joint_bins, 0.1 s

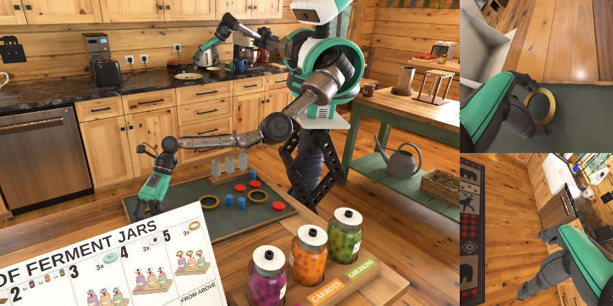R joints 93 64 -72 121 -110 89 -121, 434 -215 1272, -1 0 -100, 100 -7 -1, 96, tips 15 -12 123, 21 106 124, 4 106 125, -13 107 122, -28 104 102. L joints 46 28 -19 46 0 -70 63, 585 488 963, 0 0 -100, -44 -90 0, 67, tips 15 -6 125, 24 -88 126, 7 -88 125, -10 -40 61, -21 -40 55. Torso joints 420. Base. Camera 371 1212 1547, -3 -89 -46, -100 3 1

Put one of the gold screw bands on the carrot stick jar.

128 128 128 128 128 128 128 255 128 128 128 128 128 128 128 128 128 128 128 128 128 128 128 115 137 135 150 133 117 128 139 128 128 128 128 128 128 128 128 128 128 128 128 128 128 128 128 128 128 128
